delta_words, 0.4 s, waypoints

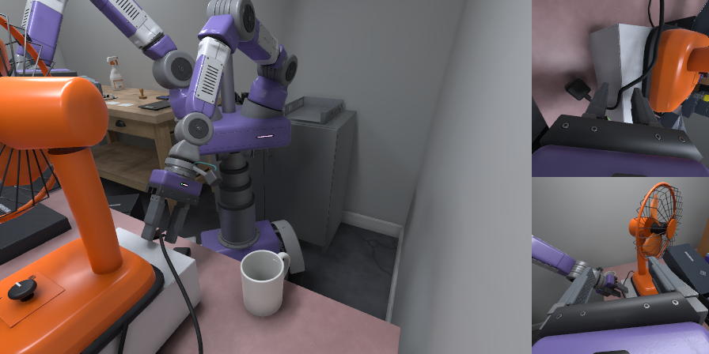R -375 83 525, 77 7 -63, -63 -5 -77, 94. L -213 343 424, -26 77 -59, -56 -61 -55, 41. Camera 463, 0 45 89, 100 1 0

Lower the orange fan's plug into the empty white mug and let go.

R right 0 L away 1 tipaway 0 close 40
